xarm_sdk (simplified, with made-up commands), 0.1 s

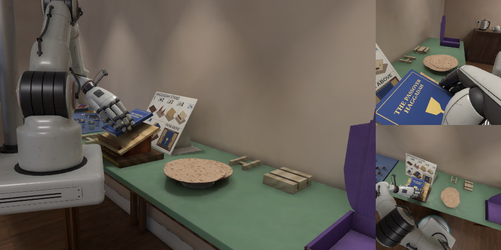R 288 525 160, 49 15 -86, 34 -94 3, 136, tips 20 -17 174, 29 149 177, 5 149 178, -18 150 173, -40 142 148. Base. Camera 169 -770 419, 31 93 -20, 95 -31 4
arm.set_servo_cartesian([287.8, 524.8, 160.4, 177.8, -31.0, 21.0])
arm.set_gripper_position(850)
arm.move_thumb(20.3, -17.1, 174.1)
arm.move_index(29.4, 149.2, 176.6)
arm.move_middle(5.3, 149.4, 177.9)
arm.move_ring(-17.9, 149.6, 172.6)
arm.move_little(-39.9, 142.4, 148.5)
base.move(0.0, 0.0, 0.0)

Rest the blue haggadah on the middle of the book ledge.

arm.set_servo_cartesian([290.0, 525.1, 152.7, 177.6, -31.4, 21.1])
arm.set_gripper_position(813)
arm.move_thumb(19.2, 21.9, 179.1)
arm.move_index(28.8, 128.2, 181.7)
arm.move_middle(6.0, 135.1, 178.9)
arm.move_ring(-17.6, 139.7, 175.1)
arm.move_little(-39.9, 142.4, 148.6)
base.move(0.1, 0.1, 0.0)
